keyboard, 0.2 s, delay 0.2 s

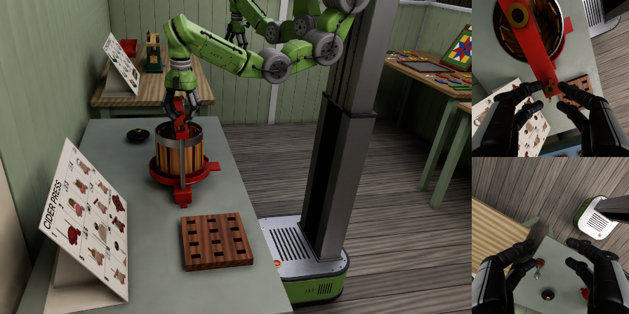R 20 420 1879, 0 100 0, 69 0 -73, 50, tips 18 -33 146, 18 33 146, -18 33 147, -18 -33 146. L -143 443 1049, 1 100 0, 98 -1 -22, 22, tips 18 19 146, 18 -19 147, -18 -19 146, -18 19 147. Base. Camera 765, 3 48 88, 100 -6 0

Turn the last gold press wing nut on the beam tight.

L> f7 x7 thumb 0 -4 0 index 0 5 0 middle 0 3 0 ring 0 -4 0
